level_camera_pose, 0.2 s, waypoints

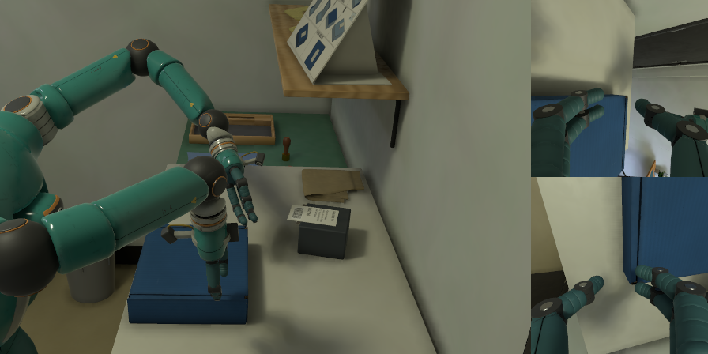R -64 636 890, 7 97 21, -5 -21 98, 37, tips 0 -28 145, 12 27 147, -12 26 147. L -15 613 1110, 37 54 -75, 2 -82 -57, 37, tips 0 28 145, 12 -26 147, -12 -26 147. Base. Camera 765, 2 43 90, 100 -4 0
R484659473507597521495479598037t500500500i500500500m500500500 L496653528537554425502418443037t500500500i500500500m500500500 B500500500

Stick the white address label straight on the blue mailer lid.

Rt500499500 L507653542577528442520404480036m500500499
